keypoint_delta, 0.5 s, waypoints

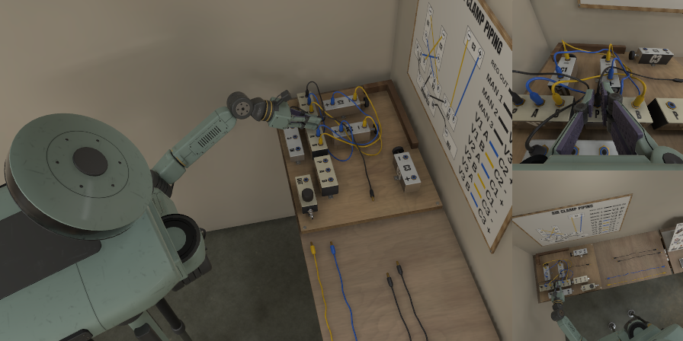R 30 1228 1102, 87 49 10, 14 -4 -99, 11. Base. Camera 1326, -10 80 60, 99 12 0

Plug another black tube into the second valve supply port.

R500500500497501519502499481 B500500500
